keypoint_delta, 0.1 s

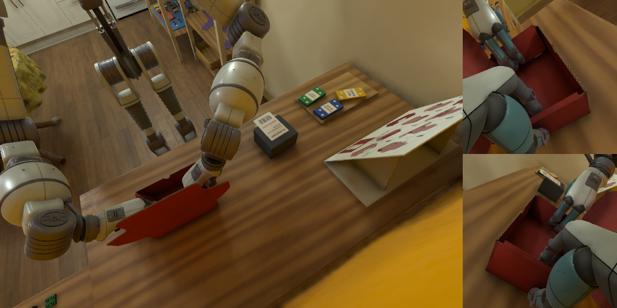R -342 650 167, 8 100 4, 89 -9 45, 27, tips 22 37 152, 29 84 154, 6 85 154. L -152 647 266, 14 99 7, 86 -15 49, 4, tips 22 -46 150, 30 -69 152, 7 -71 151. Base. Camera 688, -10 85 52, 99 11 0

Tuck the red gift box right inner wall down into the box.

R507505502490498496476505489t500504499i500493498m500496499 L499511501496501498504499503t503474489i499515494m500505498 B500500500
